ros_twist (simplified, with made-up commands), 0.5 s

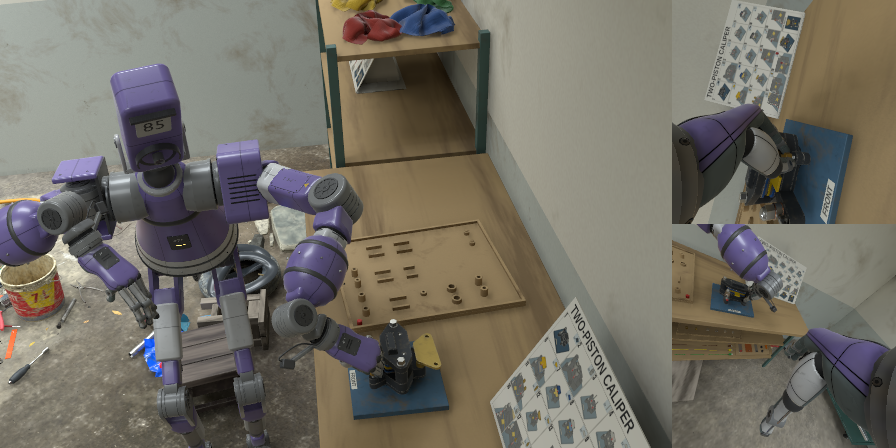R 481 -54 1089, 0 1 -100, 67 74 1, 96, tips 15 -12 123, 21 106 124, 4 106 125, -13 107 122. L 571 398 900, -38 34 -86, -61 -79 -5, 1, tips 17 -35 124, 17 -57 125, 7 -45 63, -10 -43 56. Base. Camera 1687 238 2014, -83 8 -55, 15 99 -7

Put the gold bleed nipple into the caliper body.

right_twist: {linear: {x: 0.000, y: 0.000, z: 0.000}, angular: {x: 0.00, y: 0.00, z: 0.00}}
right_gripper: {position: 0.096}
right_thumb: {thumb_x: 0.000, thumb_y: 0.000, thumb_z: 0.000}
right_index: {index_x: 0.000, index_y: 0.000, index_z: 0.000}
right_middle: {middle_x: 0.000, middle_y: 0.000, middle_z: 0.000}
right_ring: {ring_x: 0.000, ring_y: 0.000, ring_z: 0.000}
left_twist: {linear: {x: 0.000, y: 0.001, z: -0.008}, angular: {x: 0.00, y: 0.00, z: -0.38}}
left_gripper: {position: 0.000}
left_thumb: {thumb_x: 0.000, thumb_y: -0.006, thumb_z: -0.001}
left_index: {index_x: 0.002, index_y: 0.007, index_z: -0.002}
left_middle: {middle_x: 0.000, middle_y: 0.000, middle_z: 0.000}
left_ring: {ring_x: 0.000, ring_y: 0.000, ring_z: 0.000}
cmd_vel: {linear: {x: 0.000, y: 0.000}, angular: {z: 0.000}}
